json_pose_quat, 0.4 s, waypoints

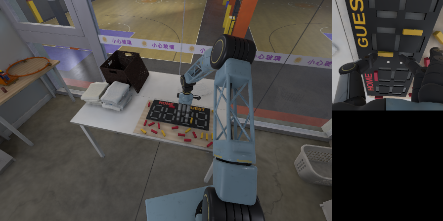R 796 -111 63, 1 0 -100, -91 42 -1, 58, tips 0 -40 176, 30 113 166, 0 41 178, -30 113 166. Camera 19 187 928, 67 -13 -73, -19 -98 0
{"arm": {"position": [0.796, -0.111, 0.063], "rotation": [0.002, -0.538, 0.843, -0.003], "gripper": 0.058, "thumb": [0.000, -0.040, 0.176], "index": [0.030, 0.113, 0.166], "middle": [0.000, 0.041, 0.178], "ring": [-0.030, 0.113, 0.166]}}

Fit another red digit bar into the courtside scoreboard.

{"arm": {"position": [0.726, -0.085, 0.079], "rotation": [0.000, -0.555, 0.832, -0.001], "gripper": 0.035, "thumb": [0.000, -0.027, 0.176], "index": [0.030, 0.125, 0.157], "middle": [0.000, 0.028, 0.178], "ring": [-0.030, 0.125, 0.157]}}
